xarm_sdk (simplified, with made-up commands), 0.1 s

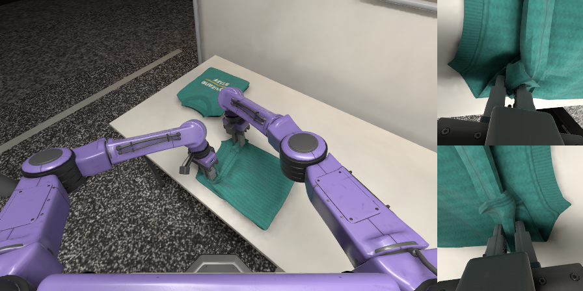R 602 -88 818, -18 -21 -96, 62 73 -28, 18. L 449 32 818, -18 -22 -96, -62 -73 28, 17. Base. Head 0 54. Camera 123 0 1462, 58 0 -81, 0 -100 0
right.set_servo_cartesian([602.1, -88.1, 818.4, -163.8, 0.1, 139.9])
right.set_gripper_position(160)
left.set_servo_cartesian([449.5, 32.4, 817.9, 163.8, -0.3, -40.2])
left.set_gripper_position(155)
base.move(0.0, 0.0, 0.0)
head.move(-0.1, 54.4)

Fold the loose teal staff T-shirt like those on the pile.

right.set_servo_cartesian([605.4, -84.9, 816.0, -167.1, 0.0, 139.9])
right.set_gripper_position(232)
left.set_servo_cartesian([452.8, 36.0, 814.9, 166.3, -0.1, -40.2])
left.set_gripper_position(236)
head.move(-0.2, 54.4)
